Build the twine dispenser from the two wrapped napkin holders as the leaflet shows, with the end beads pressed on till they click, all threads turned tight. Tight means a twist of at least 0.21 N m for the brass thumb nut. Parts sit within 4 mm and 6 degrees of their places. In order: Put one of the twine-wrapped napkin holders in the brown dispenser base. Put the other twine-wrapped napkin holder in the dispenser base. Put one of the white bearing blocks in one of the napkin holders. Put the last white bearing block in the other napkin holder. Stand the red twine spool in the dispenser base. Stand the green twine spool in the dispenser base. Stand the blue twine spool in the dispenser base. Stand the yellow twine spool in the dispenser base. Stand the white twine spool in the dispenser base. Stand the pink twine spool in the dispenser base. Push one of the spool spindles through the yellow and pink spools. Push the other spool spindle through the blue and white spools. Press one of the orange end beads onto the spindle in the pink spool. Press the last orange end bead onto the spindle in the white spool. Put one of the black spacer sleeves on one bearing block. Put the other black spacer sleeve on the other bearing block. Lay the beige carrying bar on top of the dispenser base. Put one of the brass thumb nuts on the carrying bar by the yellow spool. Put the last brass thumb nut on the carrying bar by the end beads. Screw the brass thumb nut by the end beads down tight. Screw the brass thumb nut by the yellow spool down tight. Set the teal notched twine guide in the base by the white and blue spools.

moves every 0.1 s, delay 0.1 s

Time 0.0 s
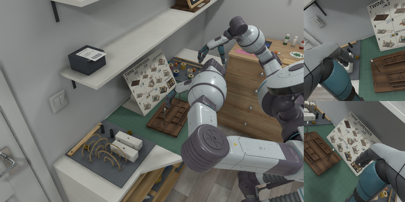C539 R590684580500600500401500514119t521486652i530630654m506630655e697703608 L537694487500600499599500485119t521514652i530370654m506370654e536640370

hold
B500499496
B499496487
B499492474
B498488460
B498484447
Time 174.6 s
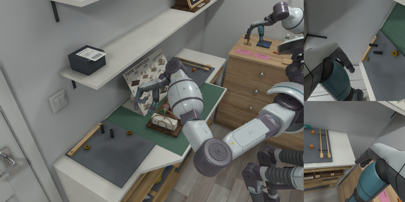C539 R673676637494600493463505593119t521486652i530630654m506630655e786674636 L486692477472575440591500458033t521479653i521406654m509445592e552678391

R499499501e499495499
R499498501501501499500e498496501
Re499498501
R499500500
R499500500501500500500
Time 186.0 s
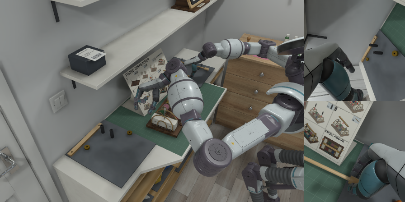C539 R563742625491598483411500545017t521539653i529576654m506576654e703699649 L486692477472575440591500458033t521479653i521406654m509445592e552679391

R483500468500499500500t499507498i500495498
R483499467t499507498i500496498
R482500466t499506499e474500492
R482500465i500497499m500498499e473499491
R482500466e473499490
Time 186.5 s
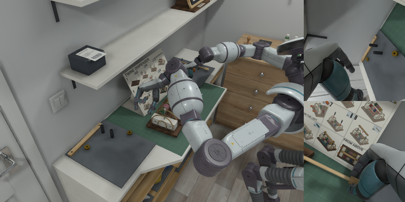C539 R554742608492598483411500545018t521538653i529576654m506576654e691700645 L486692477472575440591500458033t521479653i521406654m509445592e552679391

R483500466t499506498e473501489
R482499466e473500489
R482500466
R483500468
R489500479
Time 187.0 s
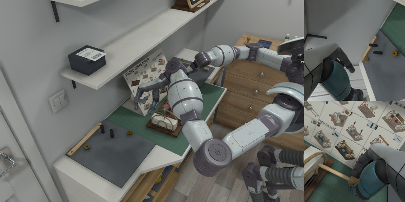C539 R545742591492598483411500545018t521538653i529577654m506576654e677700640 L486692477472575440591500458033t521479653i521406654m509445592e552679391

hold
Rt500505499
R501500500
hold
hold
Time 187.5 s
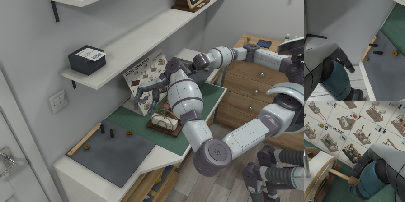C539 R543742586492598483411500545018t521538653i529576654m506576654e673701638 L486692477472575440591500458033t521479653i521406654m509445592e552679391

R499500499
R499499498
R498499496
R497499495
R497500494
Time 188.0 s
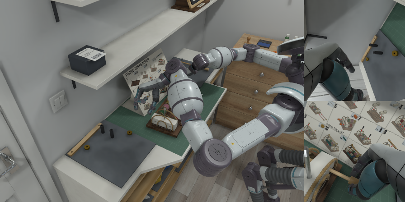C539 R542742585492598483411500545018t521538653i529576654m506576654e672701637 L486692477472575440591500458033t521479653i521406654m509445592e552679391

R497500494
R498500495
R500500500
R501500502
hold
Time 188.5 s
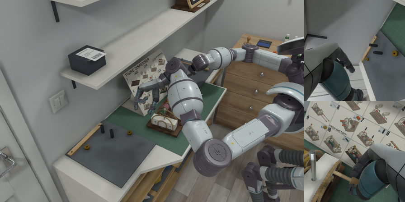C539 R541742583492598483411500545018t520538653i529576654m506576654e670701636 L486692477472575440591500458033t521479653i521406654m509445592e552679391

hold
hold
hold
Rt502506499i500498500
hold
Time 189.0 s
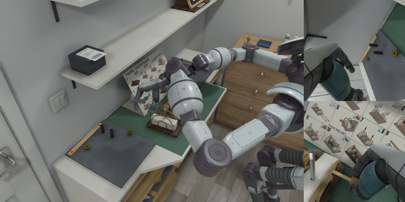C539 R541742583492598483411500545018t520538653i529576654m506576654e671701636 L486692477472575440591500458033t521479653i521406654m509445592e552679391

R501500503
R503500505500501500500
R504500507
R504500507
R502500505
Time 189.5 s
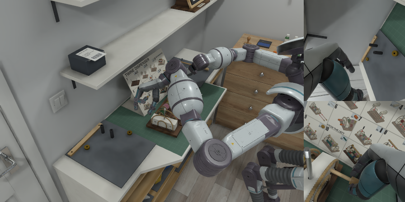C539 R542742585491598483411500545018t521538653i529577655m506577654e672701637 L486692477472575440591500458033t521479653i521406654m509445592e552679391

hold
hold
R499500499501500499500
R499499498
R498499496
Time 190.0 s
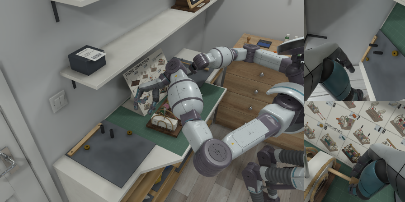C539 R543742586492598483411500545018t521538653i529577655m506577654e673701637 L486692477472575440591500458033t521479653i521406654m509445592e552679391

R498500495
R498500495
R498500496
R498500496
R497500496
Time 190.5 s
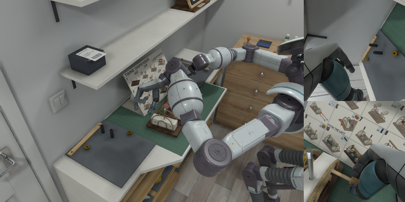C539 R542742584492598484411501545018t521538653i529577655m506577654e671701637 L486692477472575440591500458033t521479653i521406654m509445592e552679391

R497500496
R497500495
R500500500t503506499i500497499m500498499
hold
hold
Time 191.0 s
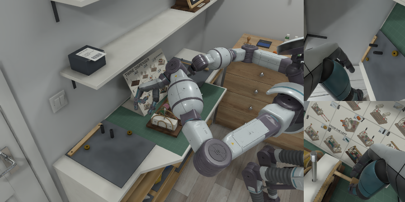C539 R541742583492598484411501545018t521538653i529577654m506577654e669701636 L486692477472575440591500458033t521479653i521406654m509445592e552679391

hold
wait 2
R502500503500499500500
R504500506
R505501508
R505501508
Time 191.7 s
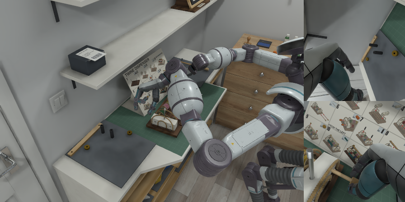C539 R542742584492598484410500544018t522538653i529577654m506577654e671701636 L486692477472575440591500458033t521479653i521406654m509445592e552679391

hold
R501500502
hold
hold
hold
R499500500
